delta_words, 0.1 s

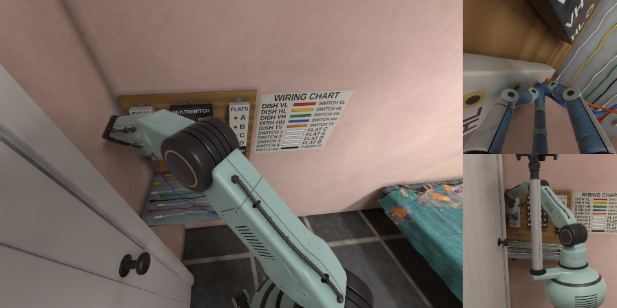R -338 471 530, -3 81 59, 6 59 -81, 0, tips 0 0 142, 9 4 146, -8 5 146. Base. Head -25 43. Camera 1544, 0 69 73, 100 0 0

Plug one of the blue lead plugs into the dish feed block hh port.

R left 2 down 1 away 11 tipaway 2 tipleft 1 open 39t500521483i464481466m534480466 B500500500
